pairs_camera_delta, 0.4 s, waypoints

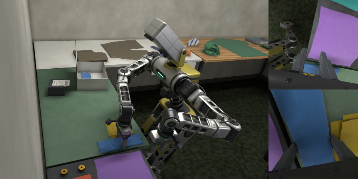R -74 286 1249, -16 86 48, -37 -50 78, 79. L 105 271 1020, -18 76 63, -92 10 -38, 31. Base. Camera 895, 11 -86 -50

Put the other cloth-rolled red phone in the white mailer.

R: position x=+0 y=+0 z=+0 grip=-5 | L: position x=+0 y=+0 z=+0 | base forward=+0 left=+0 turn_left=+0.0
